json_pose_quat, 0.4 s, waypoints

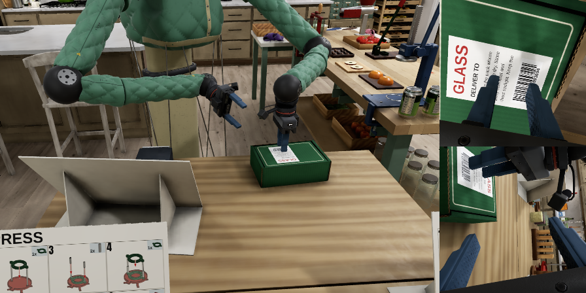R 585 -110 972, 96 4 -29, 29 1 96, 80. L 722 -30 884, 0 0 -100, -88 47 0, 32. Base. Camera 1410 -792 1449, -71 51 -49, 59 81 -2
{"right": {"position": [0.585, -0.110, 0.972], "rotation": [0.411, 0.557, 0.580, 0.429], "gripper": 0.080}, "left": {"position": [0.722, -0.030, 0.884], "rotation": [0.001, 0.514, -0.858, 0.000], "gripper": 0.032}, "base": [0.000, 0.000, 0.000]}

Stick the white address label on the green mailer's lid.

{"right": {"position": [0.585, -0.114, 0.973], "rotation": [0.412, 0.558, 0.579, 0.429]}, "left": {"position": [0.722, -0.030, 0.866], "rotation": [0.002, 0.514, -0.858, -0.001]}}
